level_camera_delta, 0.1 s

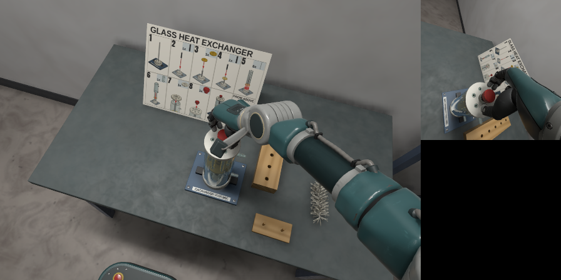R 58 604 324, 0 100 -1, -54 1 84, 44, tips 15 17 124, 23 76 125, 7 76 126, -10 40 66, -21 39 59. Base. Camera 918, 4 89 46, 100 -4 0

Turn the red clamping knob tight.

R500500499500473500501t500500500i500500500m500500500r500500499l500500500 B500500500
